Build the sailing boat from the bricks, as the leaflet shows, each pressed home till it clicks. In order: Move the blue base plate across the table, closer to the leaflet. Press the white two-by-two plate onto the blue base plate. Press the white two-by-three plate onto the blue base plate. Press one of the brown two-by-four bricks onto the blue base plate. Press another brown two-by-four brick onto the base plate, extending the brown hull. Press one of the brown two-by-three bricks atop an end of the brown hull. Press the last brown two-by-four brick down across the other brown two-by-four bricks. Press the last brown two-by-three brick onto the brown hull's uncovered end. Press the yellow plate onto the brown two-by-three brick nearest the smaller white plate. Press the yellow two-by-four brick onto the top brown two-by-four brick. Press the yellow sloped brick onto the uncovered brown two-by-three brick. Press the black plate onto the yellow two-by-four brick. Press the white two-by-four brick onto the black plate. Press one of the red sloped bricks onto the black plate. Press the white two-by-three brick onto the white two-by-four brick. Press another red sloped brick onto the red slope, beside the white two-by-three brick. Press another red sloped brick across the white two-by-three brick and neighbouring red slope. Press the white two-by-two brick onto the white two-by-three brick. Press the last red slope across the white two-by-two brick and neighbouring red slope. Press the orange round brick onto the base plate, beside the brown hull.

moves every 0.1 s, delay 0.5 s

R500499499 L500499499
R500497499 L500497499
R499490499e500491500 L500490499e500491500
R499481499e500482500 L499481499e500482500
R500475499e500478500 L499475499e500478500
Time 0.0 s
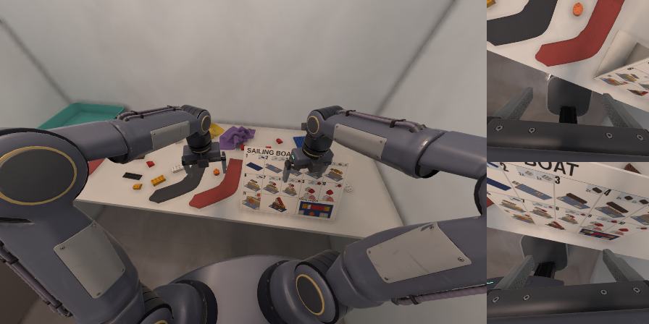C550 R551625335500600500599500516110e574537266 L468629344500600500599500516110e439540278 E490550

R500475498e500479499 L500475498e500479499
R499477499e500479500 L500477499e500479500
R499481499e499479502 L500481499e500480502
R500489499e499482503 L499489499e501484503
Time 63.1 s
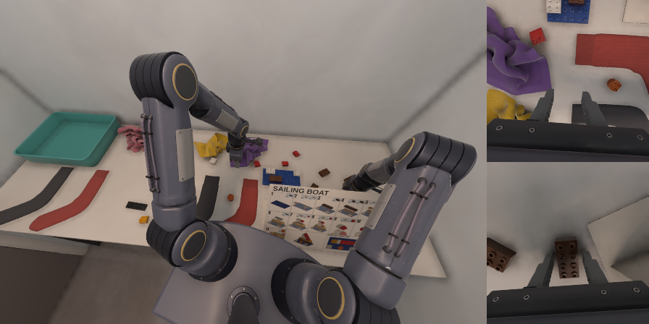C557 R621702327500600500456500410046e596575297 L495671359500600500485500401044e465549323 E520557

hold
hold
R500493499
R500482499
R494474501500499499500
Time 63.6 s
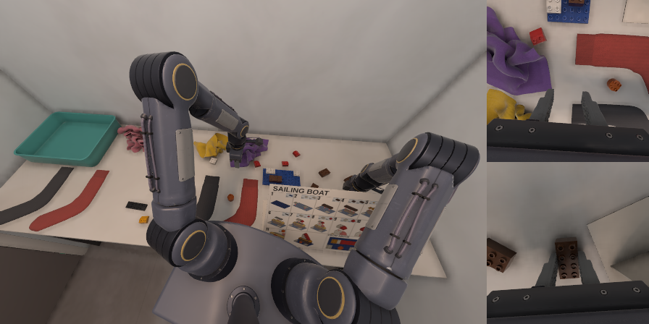C557 R621702327499600500456500410030e596575297 L495671359500600500485500401044e465549323 E520557

R485473504500498499500
R474475509500496500500
R463482512499494500500
R455487515499493500500
R454491516500493500500
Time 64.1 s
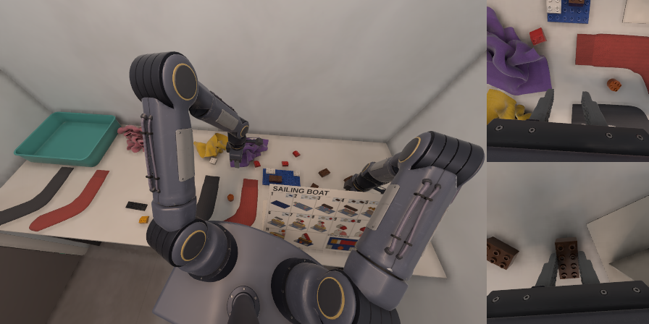C557 R621697327499600501456500410030e594570295 L495671359500600500485500401044e465549323 E520557

R454494515500493501500
R454496515500493501500e477497506
R452497516501493500500
R452499516501493500500
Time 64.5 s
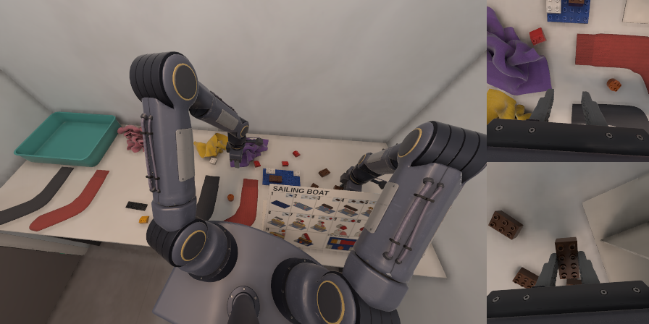C557 R608688331500600500462500407030e583563295 L495671359500600500485500401044e465549323 E520557

R453501516500493500500
R454504516500493501500
R458507514500493501500
R462511513500494500500
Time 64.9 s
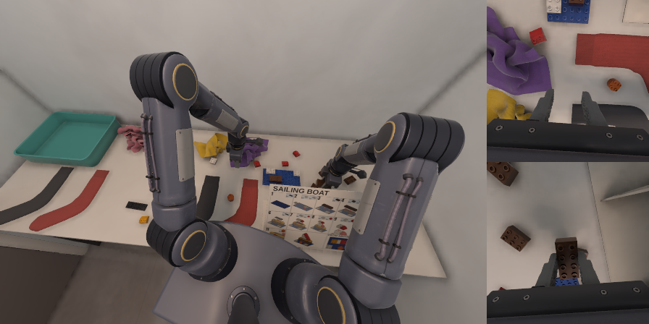C557 R588685338500600500472500404030e571561298 L495671359500600500485500401044e465549323 E520557

R473513509501496500500
R484514505501497500500
R494510502501498501500
R498505500500499501500
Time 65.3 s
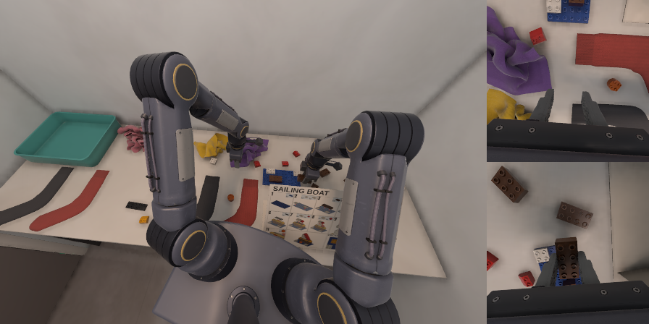C557 R568687346499600500483500401030e559564302 L495671359500600500485500401044e465549323 E520557

hold
hold
hold
hold
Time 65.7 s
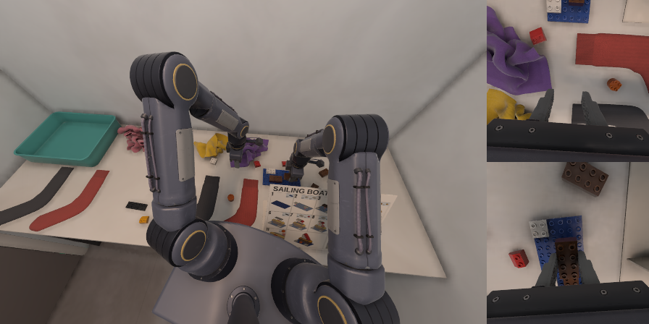C557 R558693349500600500489500401030e554569305 L495671359500600500485500401044e465549323 E520557

R501499498
hold
R501499499
hold
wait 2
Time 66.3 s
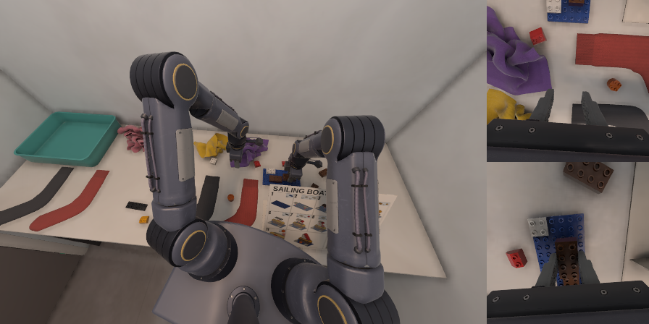C557 R558693350499600500489500401030e555569306 L495671359500600500485500401044e465549323 E520557

R500507499
R500514498
R499513499
R499508499
R499504499 L500499499
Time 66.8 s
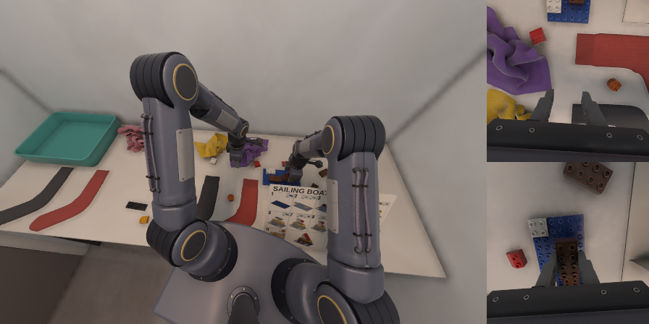C557 R558693349499600500489500401030e555569306 L495671359500600500485500401044e465549323 E520557

R500503499
R500503499
R500505499
R500509498
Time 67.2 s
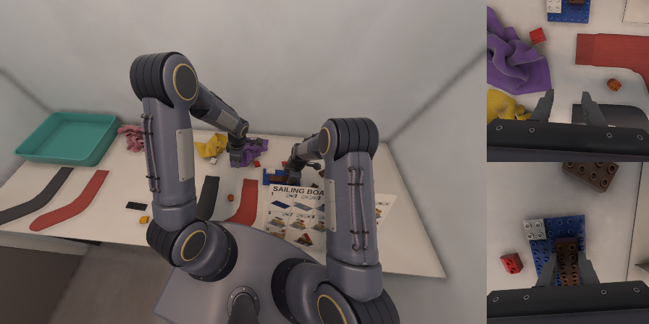C557 R558698349499600500489500401030e554573308 L495671359500600500485500401044e465549323 E520557

R500512498
R500512498
R500509498
R500504498
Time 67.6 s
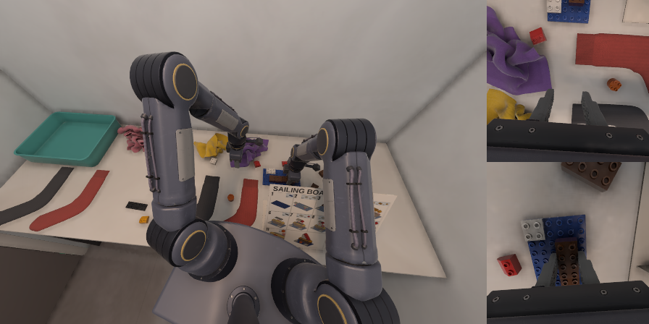C557 R558700350499600500489500401030e554574309 L495671359500600500485500401044e465549323 E520557

R500499499
hold
R500498499
hold
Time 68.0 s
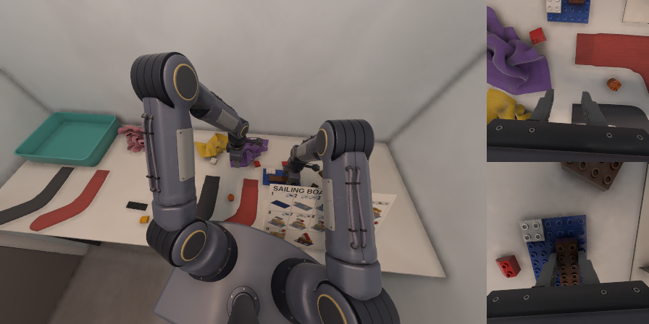C557 R558701350499600500489500401031e555575309 L495671359500600500485500401044e466549324 E520557

hold
hold
R500499499500500500515
hold
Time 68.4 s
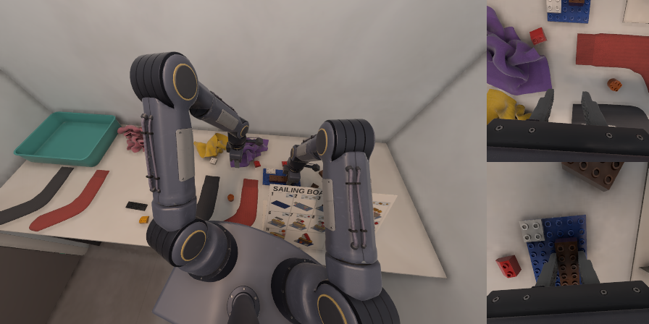C557 R558700349499600500489500401030e554574309 L495671359500600500485500401044e465549323 E520557

hold
hold
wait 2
R500495499
R500486499
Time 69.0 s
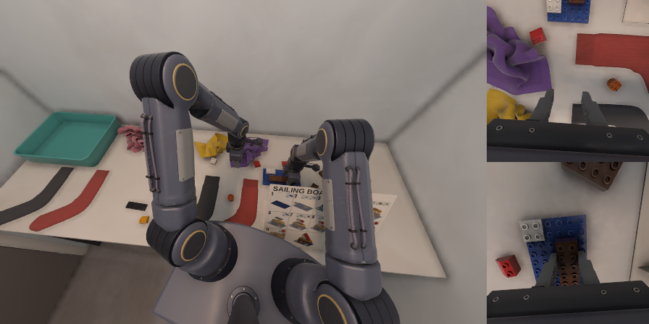C557 R558700349499600500489500401037e554574309 L495671359500600500485500401044e465549323 E520557

R505478499500499500500
R515474499500497500500
R528475500500495500500
R540480500500493500500
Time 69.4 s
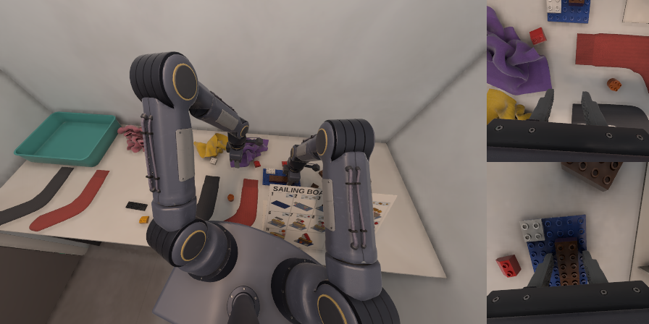C557 R558699349499600500489500401045e554574308 L495671359500600500485500401044e465549323 E520557

R547486500500491500500
R550491500500490500500
R552493500500491500500
R552495500500491500500
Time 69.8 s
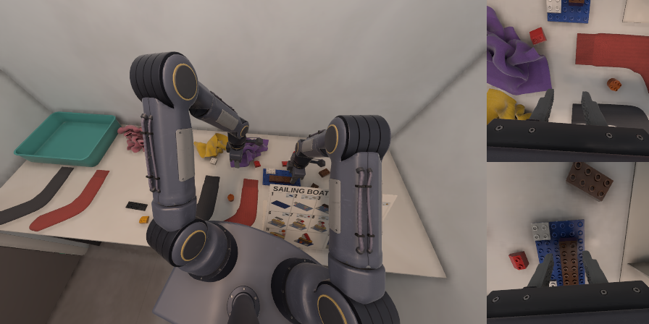C557 R564689350499600500494500400045e559567304 L495671359500600500485500401044e465549323 E520557

R552497500500491499500
R552499500500490499500
R550500500500490500500
R552502500500491500500
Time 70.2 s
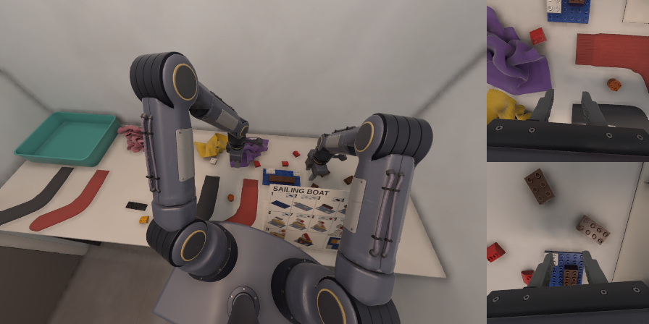C557 R585685350499600500507500400045e574566301 L495671359500600500485500401044e465549323 E520557

R551504500501491499500
R550506500501491499500
R546509500500491500500
R541513500500492500500
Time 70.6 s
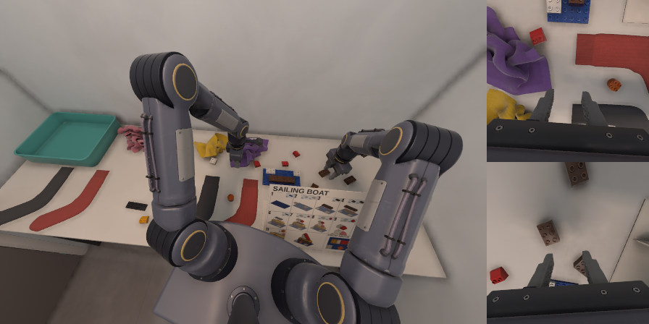C557 R608684350499600500522500402045e587570299 L495671359500600500485500401044e465549323 E520557

R530515500500494499500
R517515499500496499500
R508512499501497500500
hold
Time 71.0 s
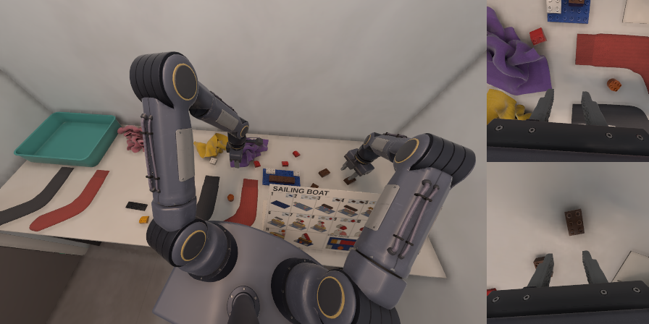C557 R630687351499600500535500406045e599580297 L495671359500600500485500401044e465549323 E520557

hold
R498499500
hold
hold
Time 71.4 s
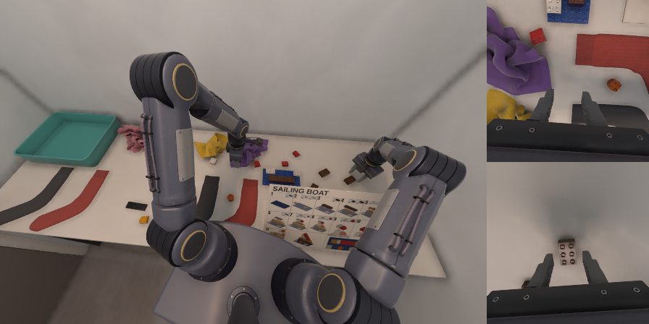C557 R639694351499600500542500409045e605589297 L495671359500600500485500401044e465549323 E520557

hold
R499499500
hold
hold
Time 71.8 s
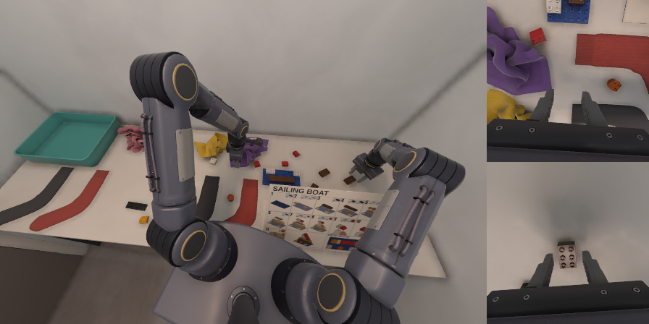C557 R639694351499600500542501409045e605589297 L495671359500600500485500401044e465549323 E520557

R499499499
hold
R499500499
R499507499
R498515499500500499500
R498516500
R499513500
R500507499
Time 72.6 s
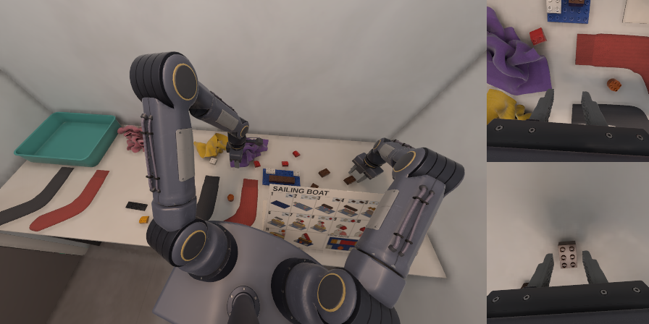C557 R639694351499600500542501409045e605589297 L495671359500600500485500401044e465549323 E520557

R499502499
hold
hold
R500499499500500500460
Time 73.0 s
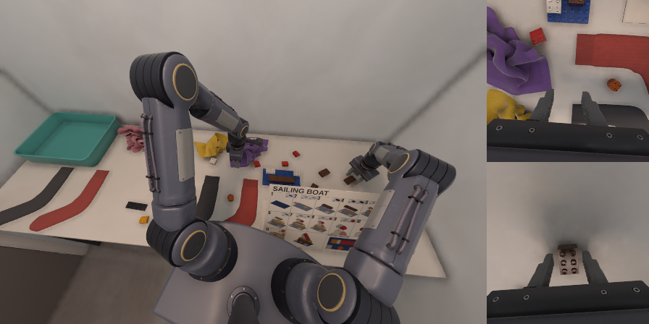C557 R639701351500600500542500409045e605593299 L495671359500600500485500401044e465549323 E520557

R500499499500500500460
R499499499500500500460
hold
R499499499500500500465
R500499499
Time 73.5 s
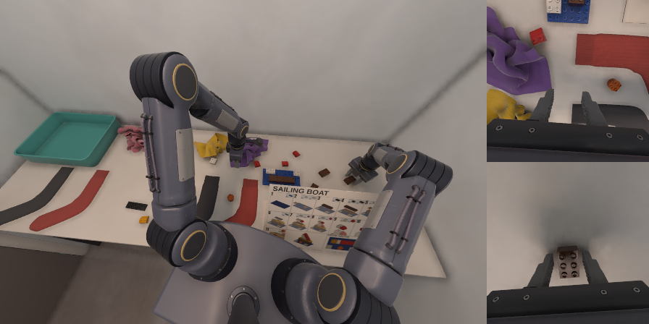C557 R639702351500600500542500409045e605594299 L495671359500600500485500401044e465549323 E520557

hold
hold
R499498499
R499488500
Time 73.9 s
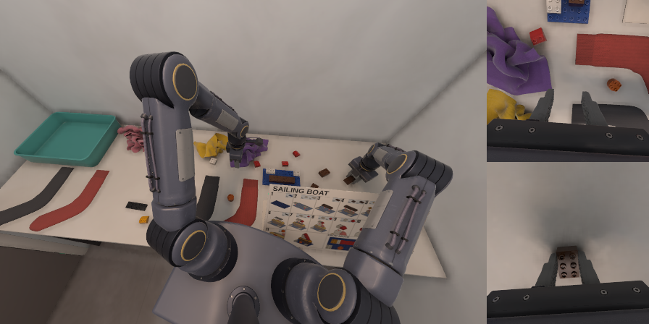C557 R639702351500600500542500409030e605594299 L495671359500600500485500401044e465549323 E520557

R499477500
R492473499500493500500
R484474498499484500500
R473478498499473500500
R463482499500464500500e493476493
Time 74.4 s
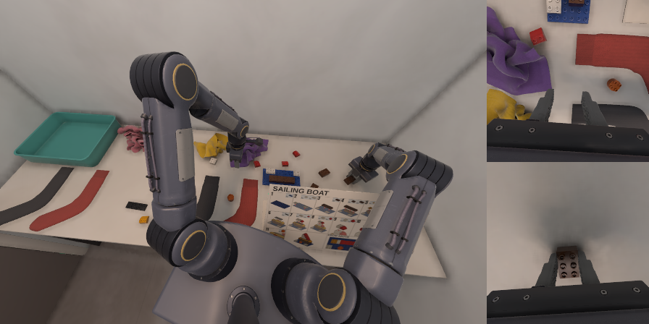C557 R639700351500600500542500409030e605593299 L495671359500600500485500401044e465549323 E520557

R458487498500460500500
R457490498500460500500
R456492498500460500500
R456493498500460500500
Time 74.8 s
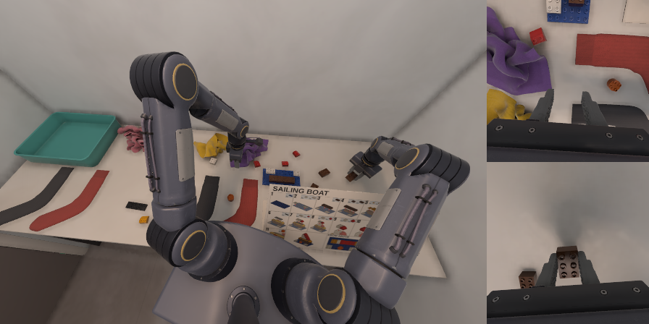C557 R632689351500600500562500421030e602582297 L495671359500600500485500401044e465549323 E520557

R457495498500461500500
R456497498499460500500
R457498498499461500500
R456499498500461501500
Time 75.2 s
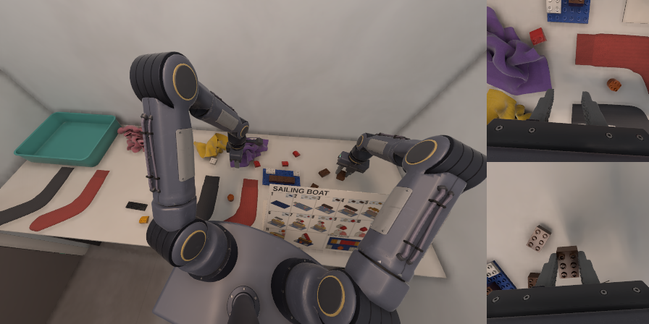C557 R614685350501600500596500471030e598573294 L495671359500600500485500401044e465549323 E520557

R457500498500461501500
R457501498500460500500
R456503498500460500500
R458506498500462500500
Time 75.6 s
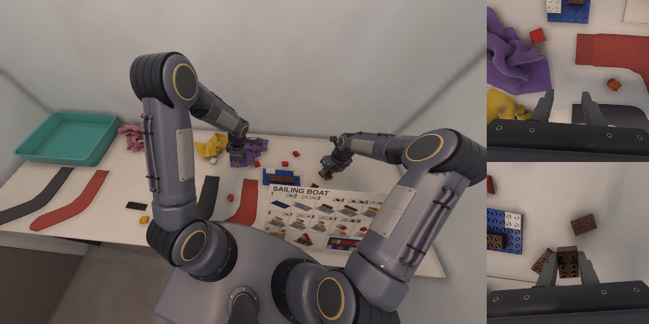C557 R595684350501600500595499531030e594569294 L495671359500600500485500401044e465549323 E520557

R462510498500464500500
R470512499500469500500
R480513499500477501500
R490513499501486500500
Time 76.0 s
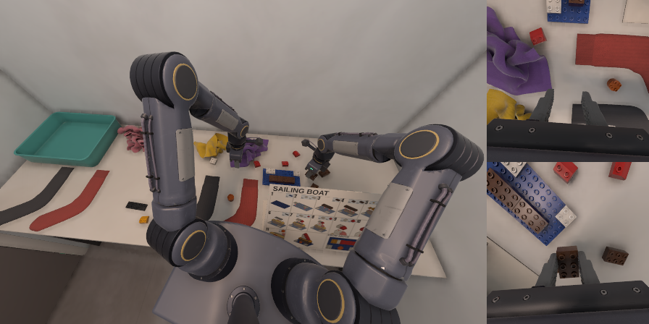C557 R576684349500600500561500579030e590569297 L495671359500600500485500401044e465549323 E520557

R497508499501493500500
R499502498
R500499499
R500499499500500500500
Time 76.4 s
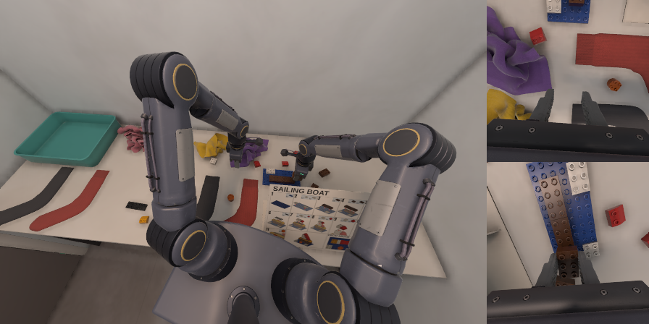C557 R562690349500600500518500598030e586574301 L495671359500600500485500401044e465549323 E520557

hold
hold
R500502499
R500505500
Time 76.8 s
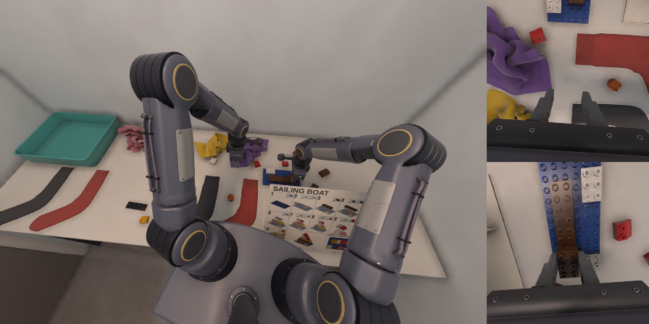C557 R561692349500600500511500599030e586575302 L495671359500600500485500401044e465549323 E520557

R500506500501499499500
R500504499
R500503497500500500500
R500503497
R500507497
